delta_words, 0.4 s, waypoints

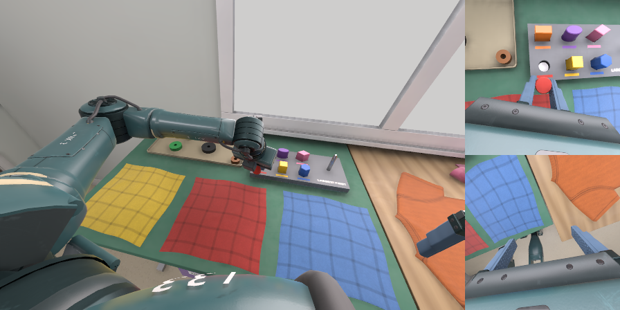R 357 286 83, 0 100 0, 91 0 -41, 110. L 81 392 401, 23 87 45, 88 1 -47, 27. Base. Head 24 41. Camera 1251, 0 66 75, 100 0 0

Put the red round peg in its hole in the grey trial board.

L right 8 down 5 away 16 tipaway 0 close 27 B500500500
